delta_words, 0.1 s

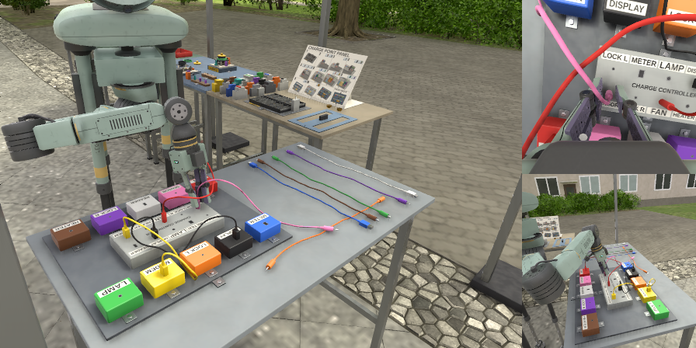R -152 553 903, 20 97 -16, -62 0 -78, 22. Base. Camera 628, 2 46 89, 100 -3 0

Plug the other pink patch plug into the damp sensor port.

R left 1 up 8 away 2 tipaway 0 B500500500
